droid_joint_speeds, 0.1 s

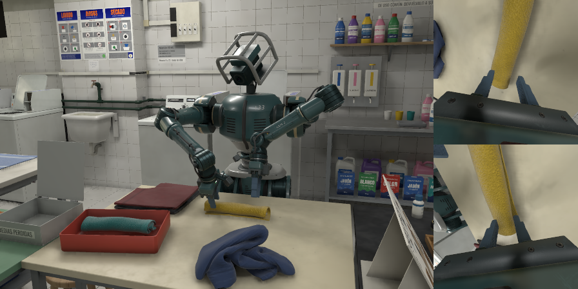R joints 95 11 -117 70 127 -84 -39, 437 -46 875, -46 1 -89, 89 -1 -46, 34. L joints 115 26 -128 130 69 -60 18, 382 100 896, 34 0 -94, -94 0 -34, 49. Torso joints 372. Base. Camera 1731 385 1397, -93 -30 -22, -30 95 -2

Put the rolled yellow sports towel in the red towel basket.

[0.34, 0.13, -0.12, 0.58, -0.21, 0.46, 0.33, 0.68, 0.01, 0.01, 0.00, 0.00, 0.02, 0.00, -0.01, 0.56, -0.005, 0.000, 0.000, 0.00]
